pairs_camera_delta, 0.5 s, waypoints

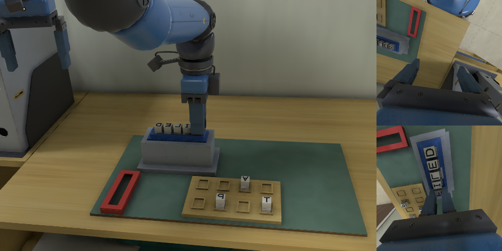R 22 0 875, 5 88 47, 16 -47 87, 17. L -289 -122 798, 5 88 48, -100 4 3, 94. Camera 518, -5 -88 -48

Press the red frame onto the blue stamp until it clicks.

R: position x=-1 y=+0 z=+0 grip=+40 | L: position x=+0 y=+0 z=+0
